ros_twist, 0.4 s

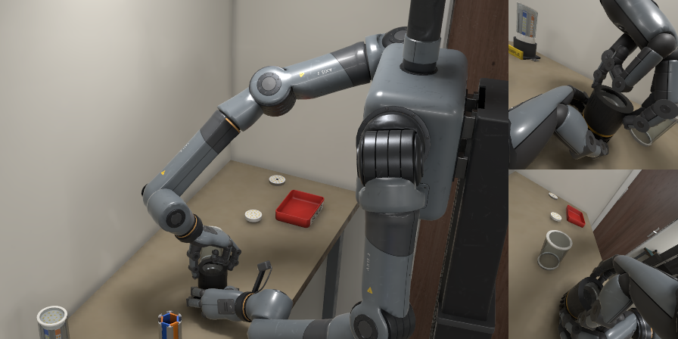R 451 -4 93, -2 1 -100, -71 -70 1, 65, tips 16 6 124, 27 88 125, 6 89 125, -14 43 56. L 447 2 23, 38 -78 -51, -90 -44 0, 61, tips 16 -7 124, 27 -84 125, 6 -84 125, -14 -43 56. Camera 0 1388 1198, 22 -84 -50, -96 -26 3

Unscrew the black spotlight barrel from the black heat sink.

right_twist: {linear: {x: 0.002, y: -0.001, z: 0.002}, angular: {x: -0.02, y: 0.00, z: -1.79}}
right_gripper: {position: 0.073}
right_thumb: {thumb_x: 0.002, thumb_y: -0.009, thumb_z: 0.000}
right_index: {index_x: 0.001, index_y: 0.008, index_z: 0.000}
right_middle: {middle_x: 0.000, middle_y: 0.002, middle_z: 0.000}
right_ring: {ring_x: 0.000, ring_y: -0.003, ring_z: 0.016}
left_twist: {linear: {x: 0.000, y: 0.000, z: 0.000}, angular: {x: 0.00, y: 0.00, z: 0.00}}
left_gripper: {position: 0.046}
left_thumb: {thumb_x: 0.000, thumb_y: 0.000, thumb_z: 0.000}
left_index: {index_x: 0.000, index_y: 0.000, index_z: 0.000}
left_middle: {middle_x: 0.000, middle_y: 0.000, middle_z: 0.000}
left_ring: {ring_x: 0.000, ring_y: 0.000, ring_z: 0.000}
